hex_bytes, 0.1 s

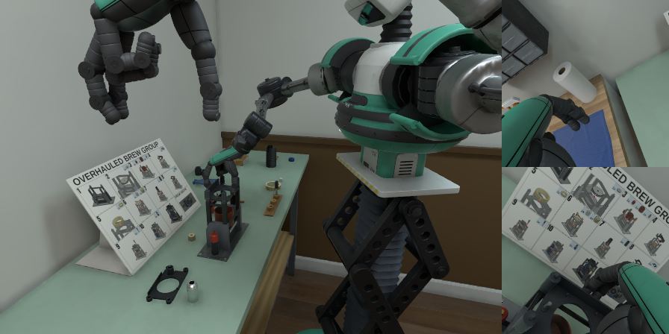R -94 373 835, -3 100 -3, -96 -2 29, 58, tips 15 11 125, 23 84 126, 6 84 125, -10 43 56, -22 42 51. L -88 47 300, 0 100 1, 100 0 -9, 80, tips 15 1 124, 24 -94 126, 7 -95 126, -10 -40 66, -22 -39 59. Base. Camera 551, -1 35 94, 100 2 0

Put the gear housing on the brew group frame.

7FA7FF8318008008008EC800800800800800800800800800800800800800800800800800800800800800291800800800800800800800800800800800800800800800800800800
